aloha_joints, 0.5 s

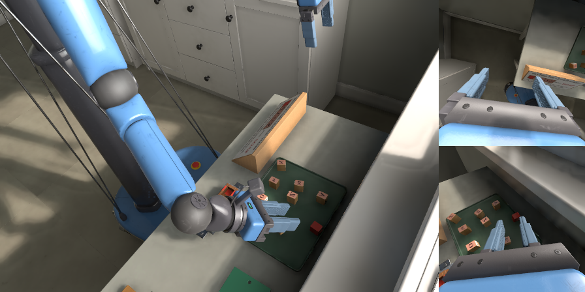R joints 58 0 78 57 -69 79, 440 -457 88, 79 21 -57, 36 -92 16, 34. L joints -22 27 83 2 -101 168, 582 2 230, 14 -9 -99, -57 -82 -1, 94. Torso joints 776. Base. Camera 400 -796 737, -12 64 -75, 99 1 -16
[-0.391, 0.473, 1.454, 0.031, -1.761, 2.937, 1.00, 1.004, 0.001, 1.364, 0.992, -1.198, 1.375, 0.36, 0.776, 0.000, 0.000, 0.000]

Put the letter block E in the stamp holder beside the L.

[-0.390, 0.472, 1.455, 0.031, -1.761, 2.936, 1.00, 1.031, 0.117, 1.185, 0.891, -1.416, 1.330, 0.36, 0.776, 0.000, 0.000, 0.000]
